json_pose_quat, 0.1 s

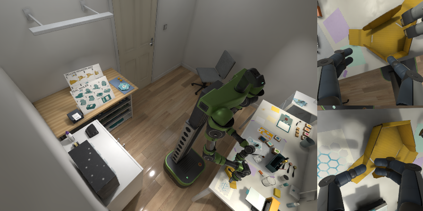R 438 5 812, -3 31 -95, -7 95 31, 16, tips 0 -16 128, 12 17 129, -12 16 129. L 394 130 869, 23 13 -96, -40 -89 -22, 80, tips 0 49 146, 12 -48 147, -12 -48 147. Base. Camera 182 -910 2278, -44 48 -76, 65 75 10
{"right": {"position": [0.438, 0.005, 0.812], "rotation": [0.007, 0.038, -0.987, -0.156], "gripper": 0.016, "thumb": [0.000, -0.016, 0.128], "index": [0.012, 0.017, 0.129], "middle": [-0.012, 0.016, 0.129]}, "left": {"position": [0.394, 0.130, 0.869], "rotation": [0.090, -0.967, 0.218, -0.100], "gripper": 0.080, "thumb": [0.000, 0.049, 0.146], "index": [0.012, -0.048, 0.147], "middle": [-0.012, -0.048, 0.147]}, "base": [0.000, 0.000, 0.000]}

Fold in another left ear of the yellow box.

{"right": {"position": [0.438, 0.005, 0.811], "rotation": [0.007, 0.038, -0.987, -0.155], "gripper": 0.020, "thumb": [0.000, -0.019, 0.129], "index": [0.012, 0.018, 0.130], "middle": [-0.012, 0.018, 0.130]}, "left": {"position": [0.389, 0.123, 0.872], "rotation": [0.120, -0.900, 0.367, -0.204]}}
